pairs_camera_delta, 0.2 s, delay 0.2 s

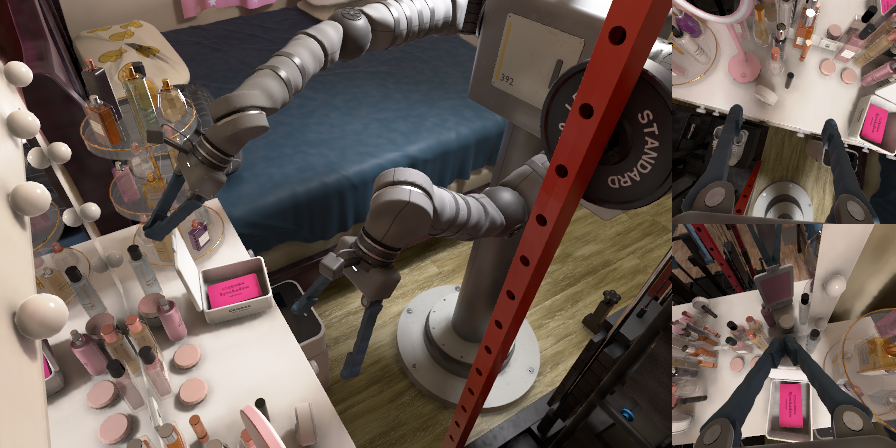R -315 12 797, -64 73 23, -47 -61 64, 0. L -17 177 716, -43 82 37, -56 -57 60, 124. Camera 787, -1 -72 -69

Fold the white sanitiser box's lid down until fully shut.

R: position x=-1 y=+22 z=+21 rotation rx=+0.3 ry=+0.6 rz=-0.6 | L: position x=+0 y=+0 z=+0
